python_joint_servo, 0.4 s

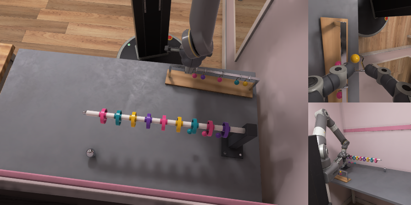R joints -24 39 -27 111 -131 -71 21, 464 61 973, -38 15 -91, -85 35 41, 18, tips 0 -22 176, 30 105 171, 0 19 178, -30 106 171. Torso joints 858. Base. Camera 957 -191 1784, -37 7 -92, 20 98 0
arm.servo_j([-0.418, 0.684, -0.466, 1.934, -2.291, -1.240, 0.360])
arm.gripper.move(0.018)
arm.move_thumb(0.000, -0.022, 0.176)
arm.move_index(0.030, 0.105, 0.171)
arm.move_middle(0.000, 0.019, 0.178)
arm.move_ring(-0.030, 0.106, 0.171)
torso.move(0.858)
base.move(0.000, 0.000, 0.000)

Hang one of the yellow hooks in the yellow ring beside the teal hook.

arm.servo_j([-0.440, 0.585, -0.549, 1.955, -2.372, -1.340, 0.465])
arm.gripper.move(0.003)
arm.move_thumb(0.000, -0.014, 0.173)
arm.move_index(0.030, 0.098, 0.175)
arm.move_middle(0.000, 0.008, 0.173)
arm.move_ring(-0.030, 0.098, 0.175)
